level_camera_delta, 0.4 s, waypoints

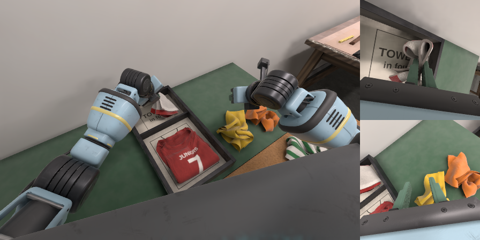R 211 419 431, -6 75 66, 100 1 8, 40. L -103 497 511, 15 83 54, 75 -45 49, 9. Base. Head -15 52. Camera 1398, 0 79 61, 100 0 0

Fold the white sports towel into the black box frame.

R500500500 L473531481494499509496
